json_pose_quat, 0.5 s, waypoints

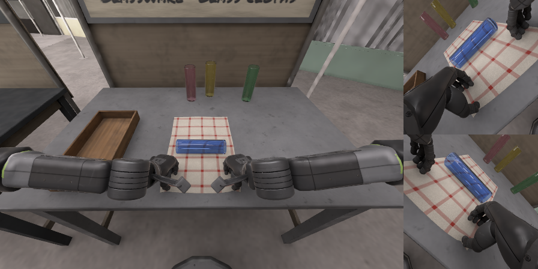R 402 -99 14, 0 0 -100, 98 21 0, 41, tips 15 20 124, 21 76 125, 4 77 124, -13 75 121, -27 77 109. L 402 104 15, 0 0 -100, -98 20 0, 42, tips 15 -20 124, 21 -75 125, 4 -77 125, -12 -76 122, -27 -77 109. Base. Head 0 36. Camera 157 0 472, 71 0 -71, 0 -100 0
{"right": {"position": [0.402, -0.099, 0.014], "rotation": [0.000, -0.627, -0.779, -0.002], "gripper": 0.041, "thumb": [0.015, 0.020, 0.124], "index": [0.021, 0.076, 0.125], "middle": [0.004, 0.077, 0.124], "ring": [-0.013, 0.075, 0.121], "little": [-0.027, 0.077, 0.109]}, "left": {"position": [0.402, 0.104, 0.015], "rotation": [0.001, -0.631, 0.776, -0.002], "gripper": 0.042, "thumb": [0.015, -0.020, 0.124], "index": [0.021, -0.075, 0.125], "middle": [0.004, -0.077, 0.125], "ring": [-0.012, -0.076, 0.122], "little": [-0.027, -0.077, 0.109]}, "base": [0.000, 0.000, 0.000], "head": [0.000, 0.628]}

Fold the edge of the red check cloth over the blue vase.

{"right": {"position": [0.410, -0.097, 0.010], "rotation": [-0.004, -0.630, -0.776, -0.001], "gripper": 0.000, "thumb": [0.018, 0.052, 0.116], "index": [0.020, 0.054, 0.121], "middle": [0.004, 0.061, 0.123], "ring": [-0.013, 0.064, 0.121], "little": [-0.028, 0.066, 0.109]}, "left": {"position": [0.410, 0.102, 0.011], "rotation": [0.002, -0.630, 0.776, 0.004], "gripper": 0.000, "thumb": [0.018, -0.052, 0.115], "index": [0.020, -0.054, 0.121], "middle": [0.004, -0.061, 0.122], "ring": [-0.012, -0.064, 0.122], "little": [-0.027, -0.066, 0.109]}}
